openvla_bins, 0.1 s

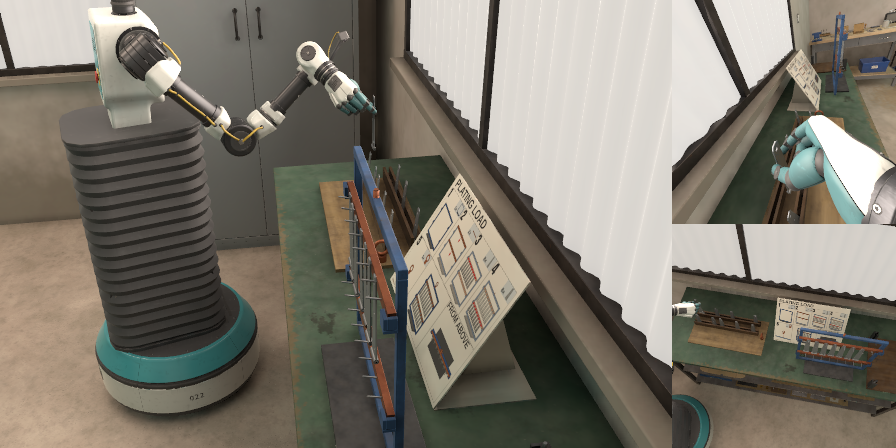R 98 -315 1848, 75 54 37, 10 47 -88, 8, tips 15 31 125, 15 64 125, 7 44 67, -10 41 60, -22 41 54. Base. Camera 1681, -3 -87 -49

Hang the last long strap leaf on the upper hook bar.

121 128 111 129 131 121 0 128 128 128 128 128 128 128 128 128 128 128 128 128 128 128 128 128 128
